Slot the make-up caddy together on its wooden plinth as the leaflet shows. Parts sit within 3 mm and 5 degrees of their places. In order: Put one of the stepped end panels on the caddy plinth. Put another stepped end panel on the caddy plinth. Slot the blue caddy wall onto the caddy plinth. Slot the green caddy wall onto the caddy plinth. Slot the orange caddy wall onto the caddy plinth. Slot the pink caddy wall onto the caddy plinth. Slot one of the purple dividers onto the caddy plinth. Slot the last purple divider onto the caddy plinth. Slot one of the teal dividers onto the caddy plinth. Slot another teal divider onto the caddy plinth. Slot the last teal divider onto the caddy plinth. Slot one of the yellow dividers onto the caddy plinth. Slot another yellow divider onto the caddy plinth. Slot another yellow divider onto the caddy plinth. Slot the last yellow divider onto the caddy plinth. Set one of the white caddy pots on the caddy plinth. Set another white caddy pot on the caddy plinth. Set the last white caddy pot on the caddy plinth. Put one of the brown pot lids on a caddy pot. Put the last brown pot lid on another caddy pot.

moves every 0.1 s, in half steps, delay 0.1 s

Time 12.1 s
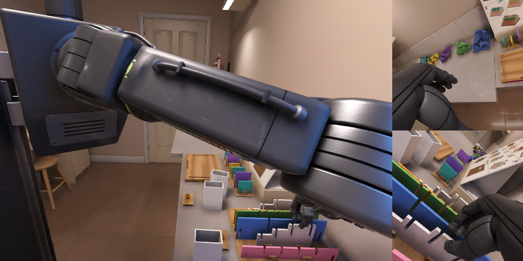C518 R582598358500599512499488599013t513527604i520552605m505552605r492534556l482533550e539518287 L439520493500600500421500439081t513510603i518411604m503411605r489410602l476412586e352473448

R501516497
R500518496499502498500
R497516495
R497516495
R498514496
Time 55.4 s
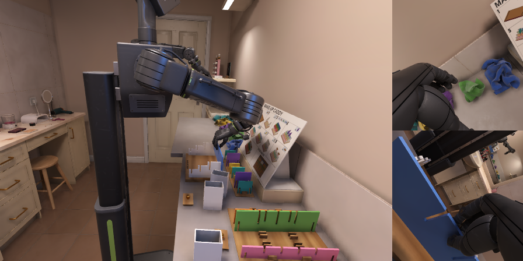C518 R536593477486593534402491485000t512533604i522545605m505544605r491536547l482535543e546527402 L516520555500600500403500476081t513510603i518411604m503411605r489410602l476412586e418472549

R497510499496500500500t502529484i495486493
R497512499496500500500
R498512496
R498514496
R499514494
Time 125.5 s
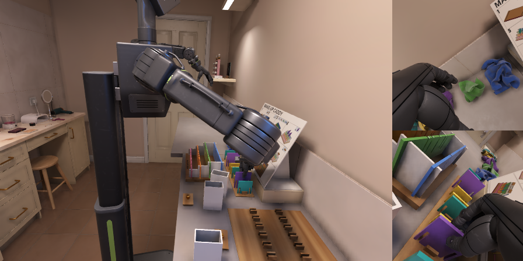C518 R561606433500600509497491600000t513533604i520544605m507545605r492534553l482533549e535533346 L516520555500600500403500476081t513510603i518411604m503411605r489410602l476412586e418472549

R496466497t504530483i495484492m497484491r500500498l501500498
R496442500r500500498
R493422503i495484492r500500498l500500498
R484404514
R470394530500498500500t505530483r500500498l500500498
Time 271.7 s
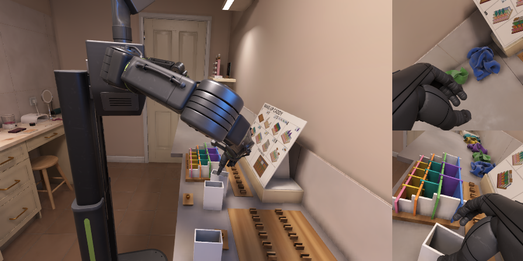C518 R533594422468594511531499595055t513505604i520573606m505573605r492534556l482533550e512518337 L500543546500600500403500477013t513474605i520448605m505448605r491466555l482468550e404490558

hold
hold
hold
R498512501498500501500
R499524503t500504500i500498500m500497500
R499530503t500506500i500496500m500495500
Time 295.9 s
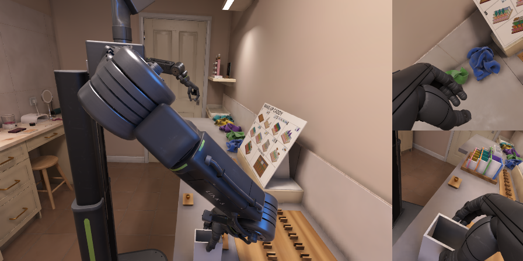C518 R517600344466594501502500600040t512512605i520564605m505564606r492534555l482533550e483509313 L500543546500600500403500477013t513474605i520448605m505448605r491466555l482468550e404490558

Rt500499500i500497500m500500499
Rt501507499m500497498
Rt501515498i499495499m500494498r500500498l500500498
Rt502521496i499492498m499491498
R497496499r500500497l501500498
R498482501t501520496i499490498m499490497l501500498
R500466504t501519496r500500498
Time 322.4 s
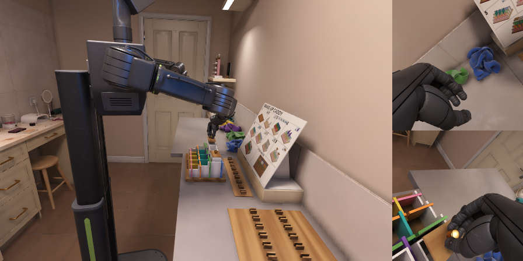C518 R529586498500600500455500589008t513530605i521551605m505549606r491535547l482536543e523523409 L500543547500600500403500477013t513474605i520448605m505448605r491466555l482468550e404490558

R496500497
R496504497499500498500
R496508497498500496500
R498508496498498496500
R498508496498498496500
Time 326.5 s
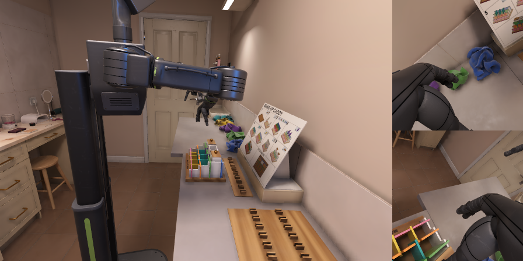C518 R514563488504600498454503589081t512490603i520588605m505589605r492534555l482533549e529509396 L500543547500600500403500477081t512511603i520411604m505410606r491466555l482468550e404490558

hold
hold
hold
hold
hold
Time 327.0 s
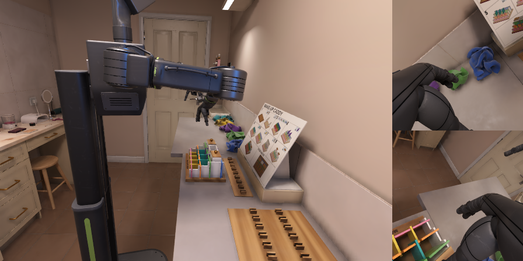C518 R514563488504600498454503589081t512489603i520588605m505589605r492534555l482533549e529509396 L500543547500600500403500477081t512511603i520411604m505410606r491466555l482468550e404490558

hold
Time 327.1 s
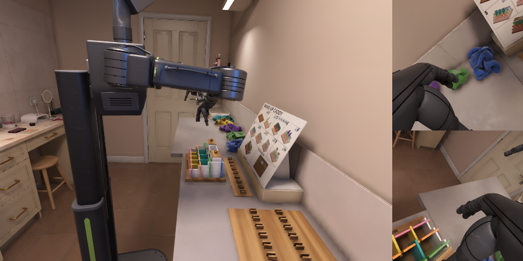C518 R514563488504600498454503589081t512489603i520588605m505589605r492534555l482533549e529509396 L500543547500600500403500477081t512511603i520411604m505410606r491466555l482468550e404490558

hold
hold
hold
hold
hold
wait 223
done
